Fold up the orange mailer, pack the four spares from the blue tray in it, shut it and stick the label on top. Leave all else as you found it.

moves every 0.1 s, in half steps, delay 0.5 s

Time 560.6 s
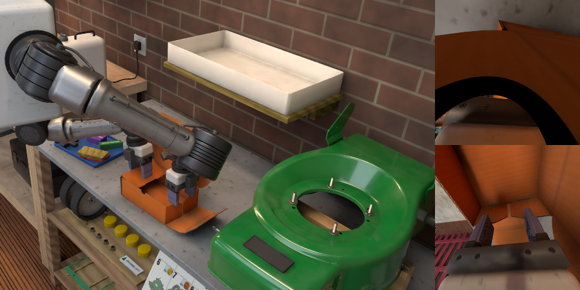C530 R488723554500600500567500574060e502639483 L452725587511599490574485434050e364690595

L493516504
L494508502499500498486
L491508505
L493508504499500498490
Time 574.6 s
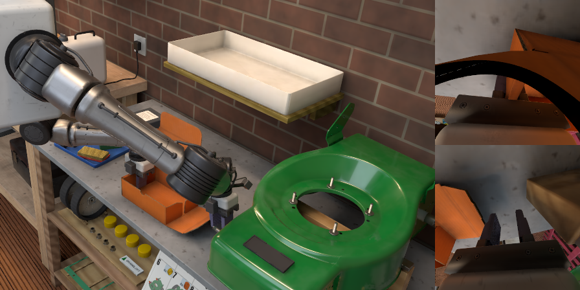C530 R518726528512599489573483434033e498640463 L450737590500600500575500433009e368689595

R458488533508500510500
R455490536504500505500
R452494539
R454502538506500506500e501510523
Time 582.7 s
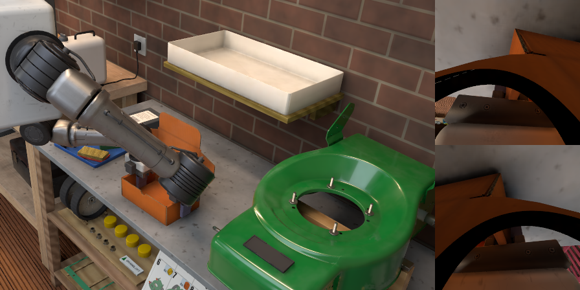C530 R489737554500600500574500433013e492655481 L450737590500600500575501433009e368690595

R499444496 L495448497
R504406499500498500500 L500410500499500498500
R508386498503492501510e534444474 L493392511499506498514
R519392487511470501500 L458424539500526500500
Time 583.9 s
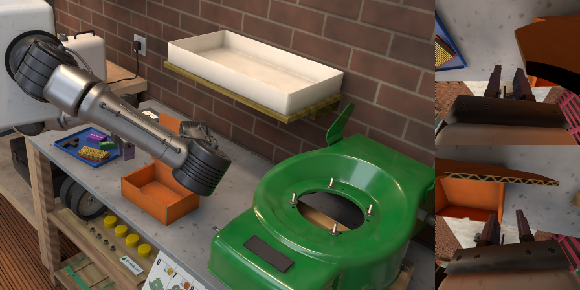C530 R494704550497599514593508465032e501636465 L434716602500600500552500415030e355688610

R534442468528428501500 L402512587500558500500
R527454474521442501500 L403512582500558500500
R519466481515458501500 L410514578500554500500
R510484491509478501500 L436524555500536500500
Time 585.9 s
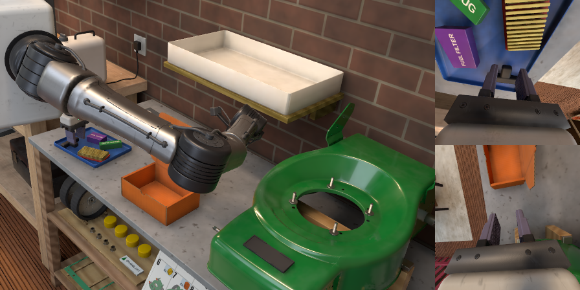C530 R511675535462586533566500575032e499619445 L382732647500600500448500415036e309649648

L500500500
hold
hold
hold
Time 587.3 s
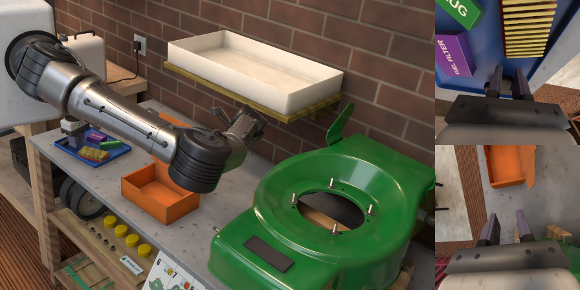C530 R511675534462586533566500575032e499619445 L382733647500600500448500415021e309651647

L594490414500454500500
L593490417500454500500
L593490417500454500500
L592490415499454498500
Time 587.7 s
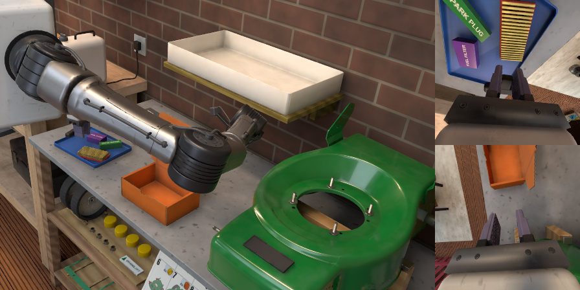C530 R511675535462586533566500575032e499619445 L392720637500600500464500407021e312652648

L592492415499454498500
L592494415500454500500
L593496417500454500500
L592498415500454500500
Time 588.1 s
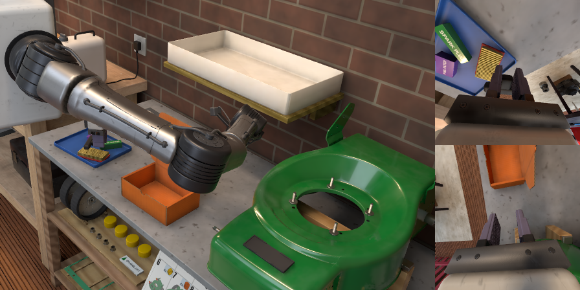C530 R511675535462586533566500575032e499619445 L416717616500600500503500400021e335677630

L590500416500456500500
L589498418499456498500
L584498422499458498500
L566500438500466500500
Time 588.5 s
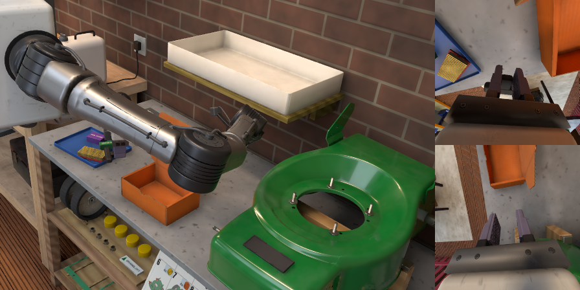C530 R511675535462586533566500575032e499619445 L433716600500600500534500406021e352685616

L543500458500478500500
L523500480499488498500
L510500492
L502500499500498500500
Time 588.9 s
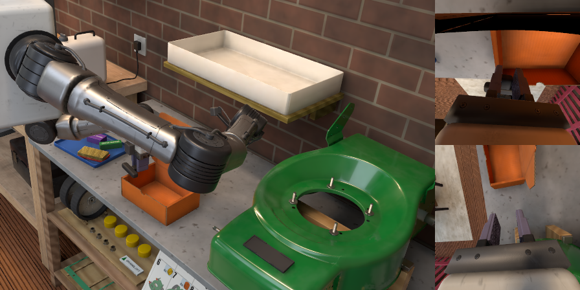C530 R511675535462586533566500575032e499619445 L456716579500600500567500425021e377688592

hold
hold
L501530502
L503560501
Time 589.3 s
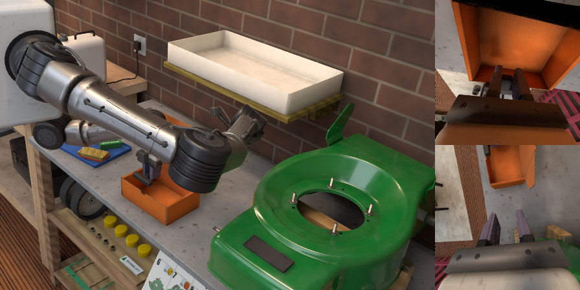C530 R511675535462586533566500575032e499619445 L462716573500600500575500433021e383687585

L501580502
L501582502
L501566502
L500544500499500498510
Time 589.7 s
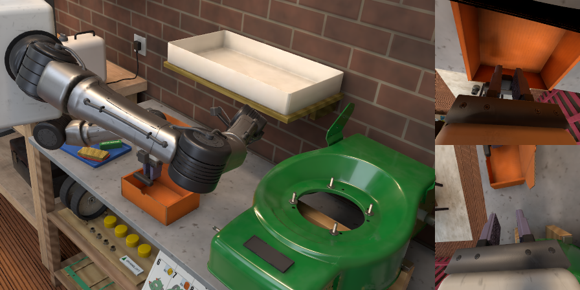C530 R511675535462586533566500575032e499619445 L462717573500600500575500434021e383687585

L500522500500500500508
hold
hold
L500500500
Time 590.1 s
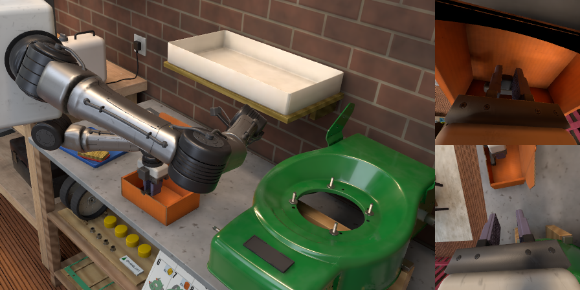C530 R511675535462586533566500575032e499619445 L463734574500600500575500434021e382687585

hold
hold
hold
hold
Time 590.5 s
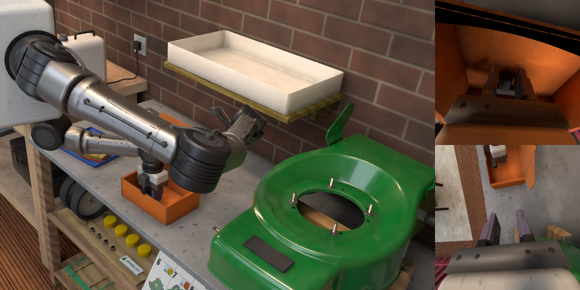C530 R511675535462586533566500575032e499619445 L463738574500600500575500434030e382687584

hold
L500474500
L500444500
L500414500
L496398506500502500510e504500511
Re503492501 L471420533500506500500e481506533
L441454564500512500500
L421484581501516502500
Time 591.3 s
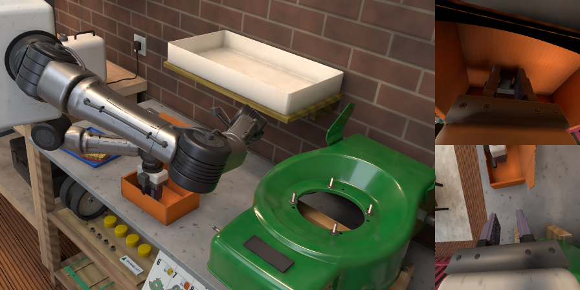C530 R511675535462586533566500575032e499619445 L463736574500600500575500434029e382687584

L415500587501518502500
L415506589500518500500
L416506591500518500500
L421508593501518502500
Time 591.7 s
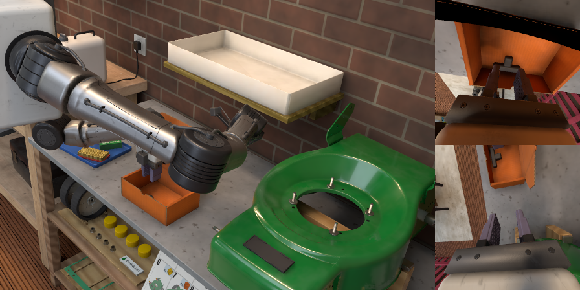C530 R511675534462586533566500575032e499619445 L460717576501600500574500432029e380688588

L429510599501516502500
L442510605500516500500
L450510611500516500500
L457512613500516500500
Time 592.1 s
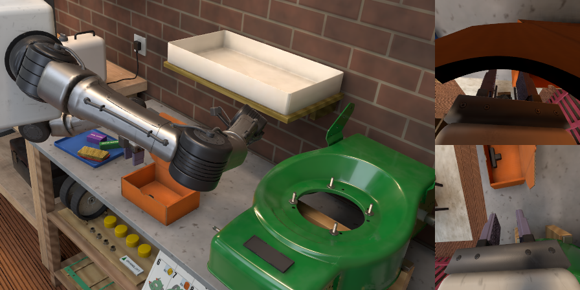C530 R511675535462586533566500575032e500618445 L442715595501600500564500423039e363689602

L459512612500516500500
L458514610501514502500
L462516603501512502500
L475524571500510500500
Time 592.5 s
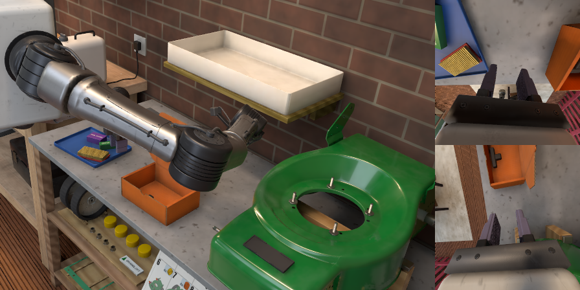C530 R511675535462586533566500575032e500618445 L427717617500600500554500416039e346685617

L487532536
L495526510
L499514503
hold
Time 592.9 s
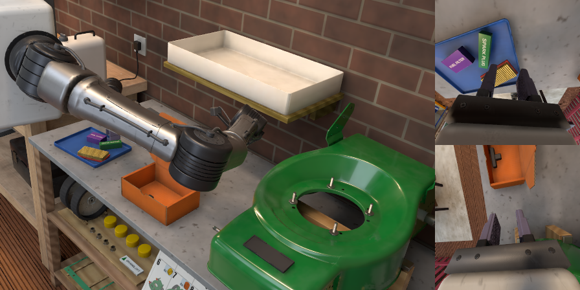C530 R511675535462586533566500575032e500618445 L417720642500600500543500410039e336678630

hold
hold
L501522496500502500500
L500546494
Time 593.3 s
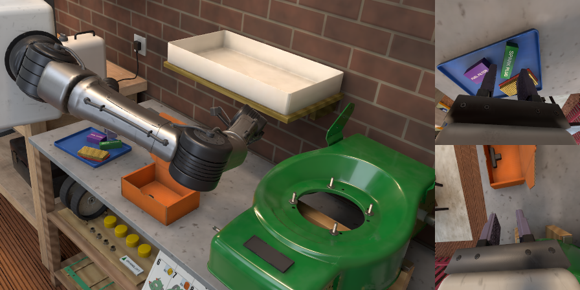C530 R511675535462586533566500575032e500618445 L413725652500600500539500408039e334675634

L501552496
L502544499
L500524500
hold
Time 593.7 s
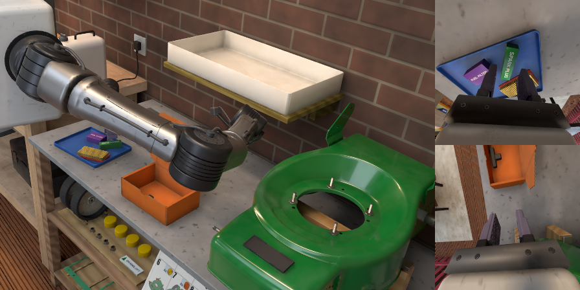C530 R511675535462586533566500575032e500618445 L413726652500600500539500408039e334675634

hold
L500500500502500499497
L500500500500500500496
L500500500
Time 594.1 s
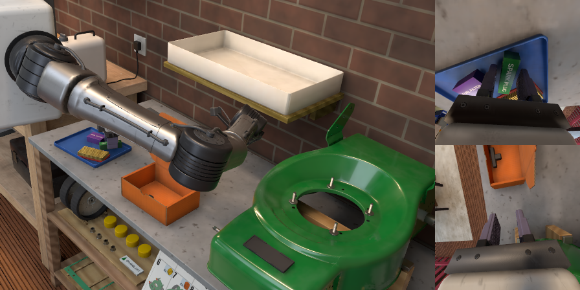C530 R511675535462586533566500575032e500618445 L414737651500600500538500408039e336677631

hold
hold
L500500500500500500497
hold
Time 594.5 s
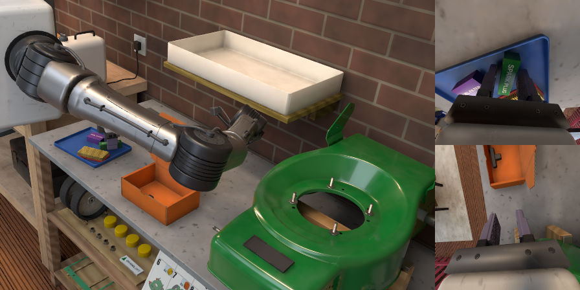C530 R511675535462586533566500575032e500618445 L413737651500600500538500408039e335677631

L500500500500500500497
hold
L500500500500500500497
hold
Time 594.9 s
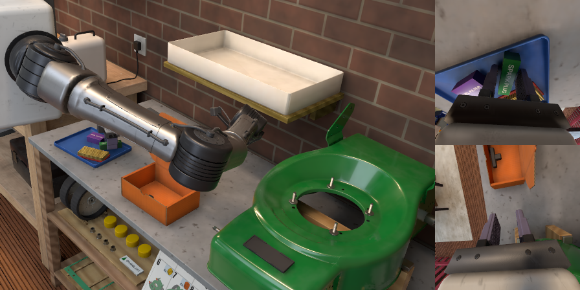C530 R511675535462586533566500575032e500618445 L413737652500600500538500408032e336677631

L500500500500500500497
hold
L500500500500500500497
hold
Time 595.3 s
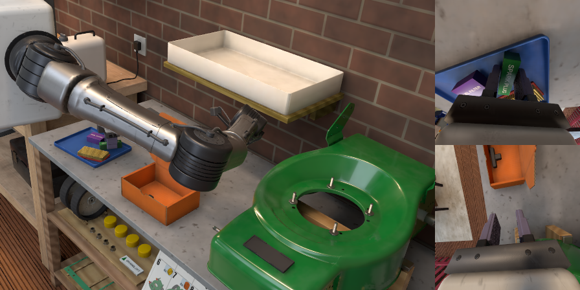C530 R511675535462586533566500575032e500618445 L413737652500600500538500408026e336677631

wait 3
L500472500
L503442495
L512424473500496500500
L522424440500492500500
L535446407500488500500
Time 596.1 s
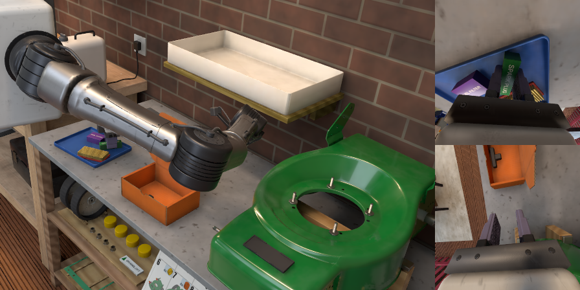C530 R511675535462586533566500575032e500618445 L413737652500600500538500408023e336677631

L543474387500486500500
L546484378500486500500
L547484379500484500500
L555488385500482500500
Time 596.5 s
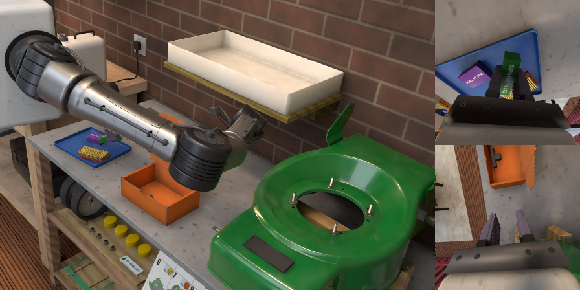C530 R511675535462586534566500575032e500618445 L415724647500600500540500408023e335676631

L565490390498484501500
L580494398498484501500
L592496409500482500500
L596498414500482500500
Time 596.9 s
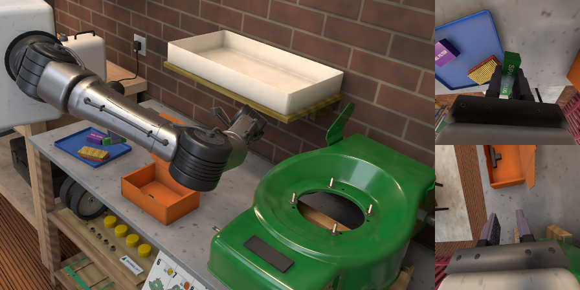C530 R511675535462586533566500575032e500618445 L423718626500600500548500412023e342682623

L597500418500482500500
L595500418499482498500
L592500421499484498500
L572500438500488500500
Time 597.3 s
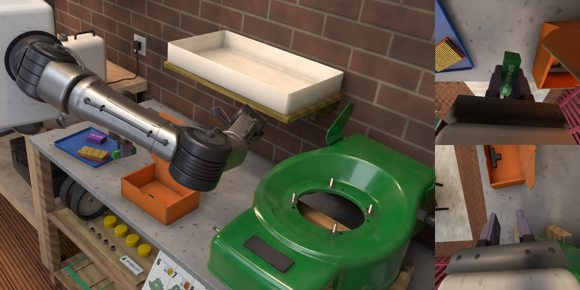C530 R511675535462586533566500575032e500618445 L437716602500600500559500419023e358688607

L550498459500492500500
L525500479499496498500
L510500492499498498500
hold
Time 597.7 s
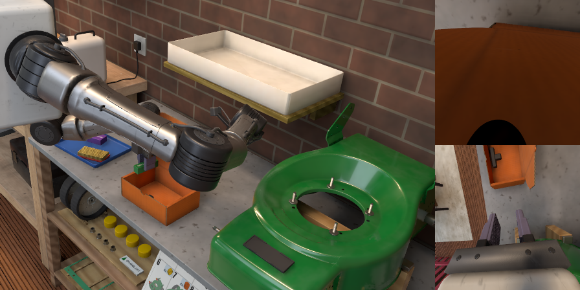C530 R511675535462586533566500575032e500618445 L459716583500600500570501429023e379687592

hold
hold
hold
L501530502
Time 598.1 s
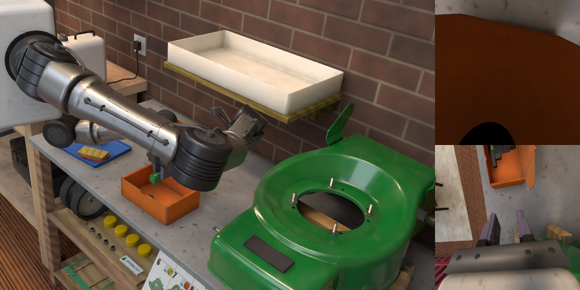C530 R511675535462586533566500575032e500618445 L471715573500600500575500434023e391684584

L501560504
L499578504498500501500e494502508
L499582504
L501568502
L502544499500500500507
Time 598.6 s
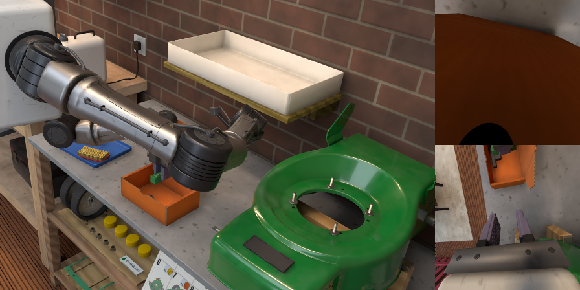C530 R511675535462586533566500575032e500618445 L471715573500600500575500434023e391684584

L502520499
L500504500
hold
hold
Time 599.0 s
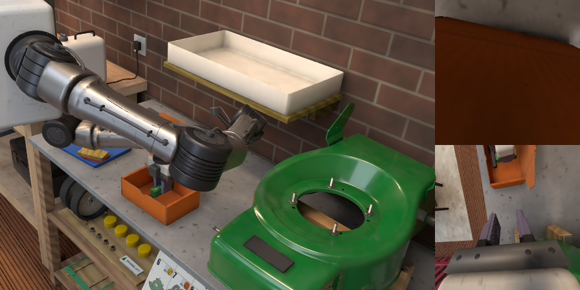C530 R511675535462586533566500575032e500618445 L471731574499600500575500434023e390684585

L500500500
hold
hold
L500472500
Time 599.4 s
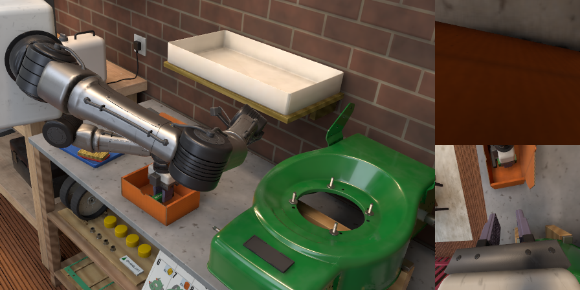C530 R511675535462586533566500575032e500618445 L471737574499600500575500434030e390684584

L500438500
L499408503
L490394509500504500527
L457424537500518500500
L421468566500532500500e432520569
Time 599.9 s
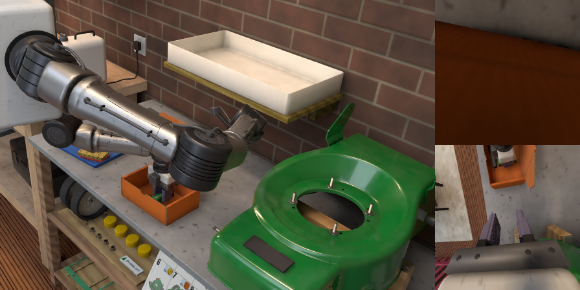C530 R511675535462586533566500575032e500618445 L471737574499600500575500434030e390684584

L398496582501538502500e410520584
L395504585501540502500
L399506584500542500500
L399506584500542500500
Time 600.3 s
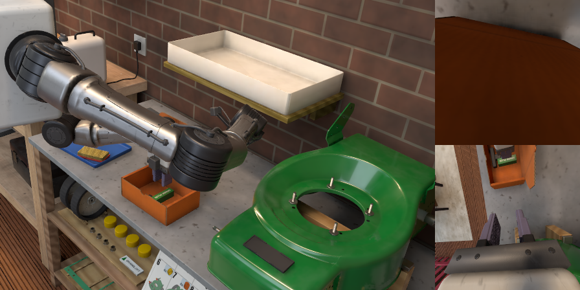C530 R511675535462586533566500575032e499618445 L469716575500600499573499432030e387685588

L403508589501540502500
L410508592501538502500
L421508600500538500500
L427510606500538500500
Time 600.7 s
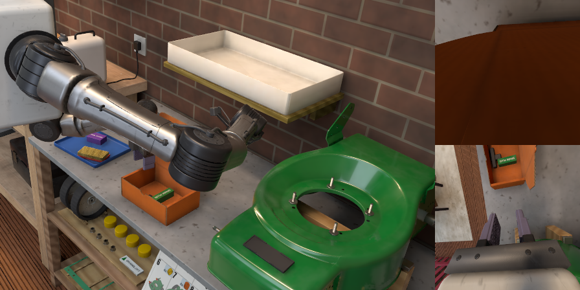C530 R511675535462586533566500575032e500618445 L451715591500600500554500416057e372688601

L431510611501538502500
L433510610501538502500
L433510610500538500500
L433510610500538500500
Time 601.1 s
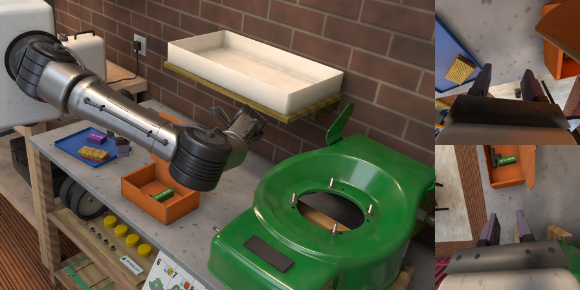C530 R511675535462586533566500575032e500618445 L430716610500600500526500403057e350684620

L435510610500538500500
L441512602500536500500
L458522571500524500500
L476532537502512499500
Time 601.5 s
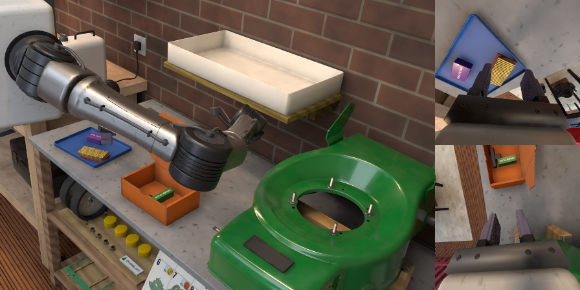C530 R511675535462586533566500575032e500618445 L414718634499600500496500400057e333672637

L491526511502506499500
L499514503
L501504502
hold
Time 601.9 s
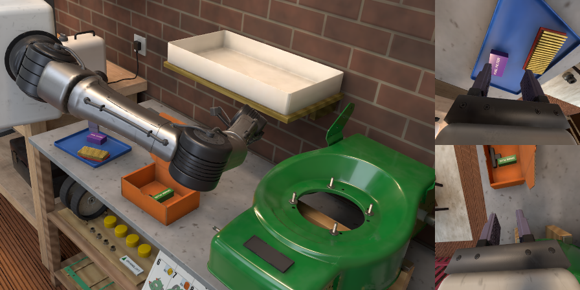C530 R511675535462586534566500575032e500618445 L400721658500600500468500405057e321657649

hold
L500522500
L498544501500502500500
L499552498
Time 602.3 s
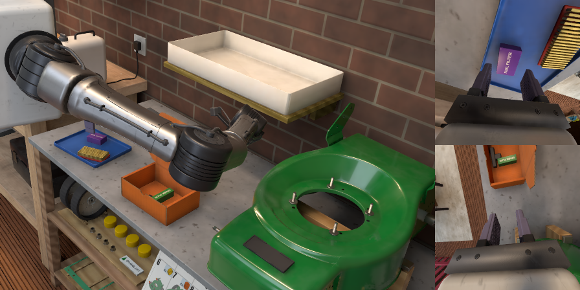C530 R511675535462586533566500575032e500618445 L397726663500600500462500407057e320656649

L499546498500502500500
L498528501
hold
L500500500
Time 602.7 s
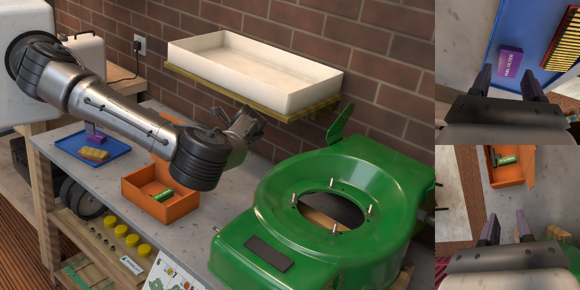C530 R511675535462586533566500575032e500618445 L397729663500600500462500407057e320657649

L500500500500500500497
L500500500500500500496
hold
hold
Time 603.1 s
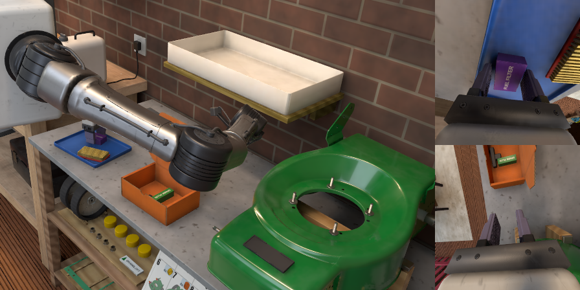C530 R511675535462586533566500575032e500618445 L396737663500600500461500408057e322660646

L500500500500500500497
hold
L500500500500500500497
hold
L500500500500500500497
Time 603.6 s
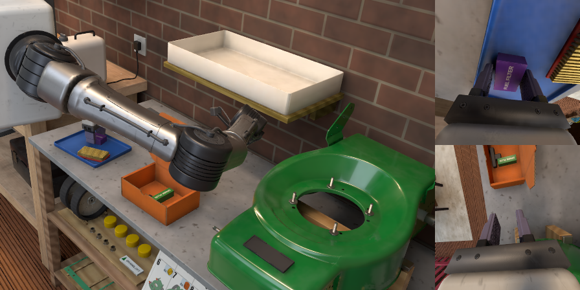C530 R511675535462586533566500575032e500618445 L396737663500600500461500408053e322660646

hold
L500500500500500500497
hold
hold
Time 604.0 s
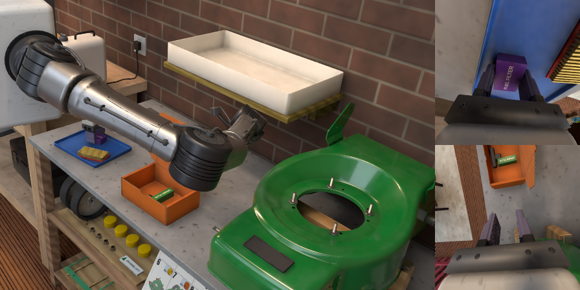C530 R511675535462586533566500575032e500618445 L396737663500600500461500408047e322660646

hold
L500470500
L504440494500498500500
L518424473500488500500
L536426442500476500500
L554452413498466501500
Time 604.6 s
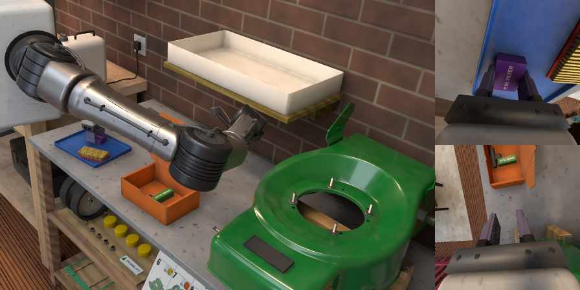C530 R511675535462586533566500575032e500618445 L396737663500600500461500408042e322660646

L564478395498458501500
L568488385500456500500e560578438
L568488387500456500500
L568490387500454500500
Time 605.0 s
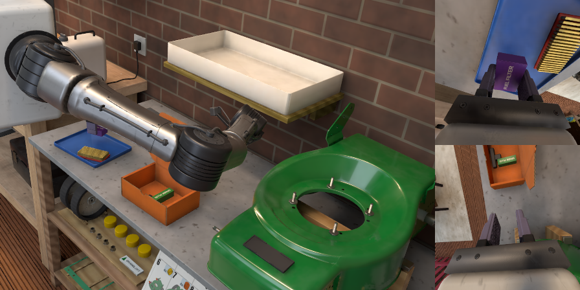C530 R511675535462586534566500575032e500618445 L399724659500600501467501406042e321657648

L569490389500454500500
L574490392500454500500
L580492396500454500500
L588494402498454501500
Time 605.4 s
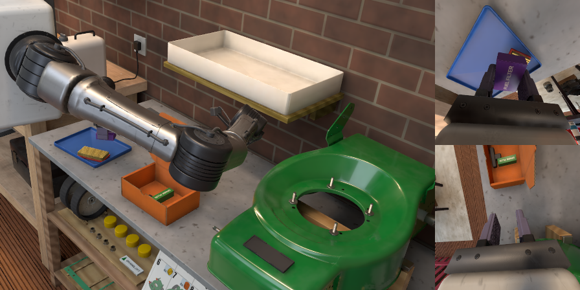C530 R511675535462586533566500575032e500618445 L413718636500600500498500400042e329669640

L595496410499454498500
L598500415499454498500
L594500421500456500500
L574498438500466500500
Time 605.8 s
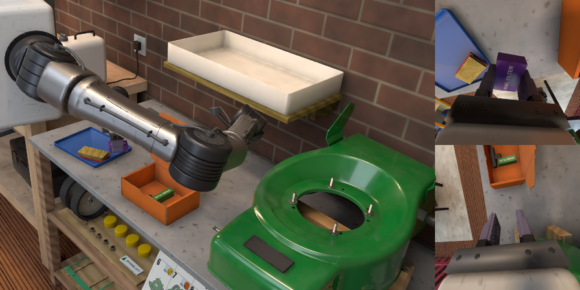C530 R511675535462586533566500575032e500618445 L431716609499600500537501407042e351685618

L550500459499476498500
L525502479499486498500
L510500492
L503500497500500500500
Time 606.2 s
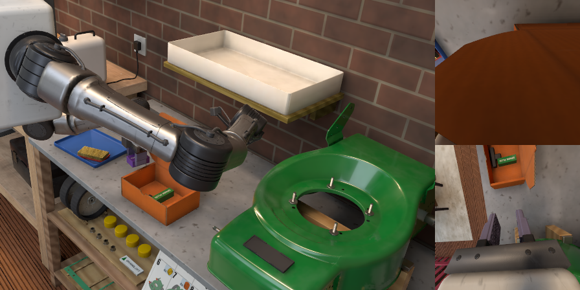C530 R511675535462586533566500575032e500618445 L452716589499600500567500425042e373688598

L500500500
hold
hold
L501528502
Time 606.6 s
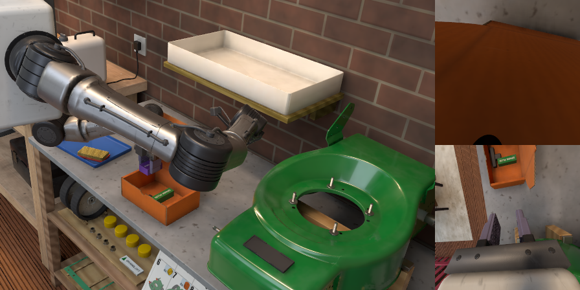C530 R511675535462586533566500575032e500618445 L459716583500600500575500434042e380688592

L503558503
L501578502
L501582502
L500568500
L500544500500500500506
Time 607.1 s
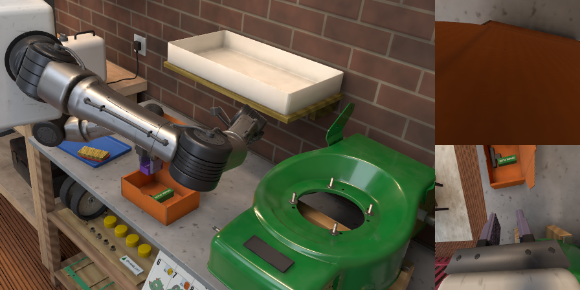C530 R511675535462586533566500575032e500618445 L460716583500600500575500434042e380688591

L500520500
hold
hold
hold
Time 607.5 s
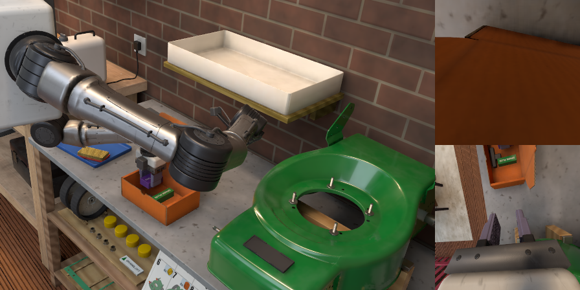C530 R511675535462586533566500575032e500618445 L460731584500600500575500434042e379688591

hold
hold
hold
L500472500
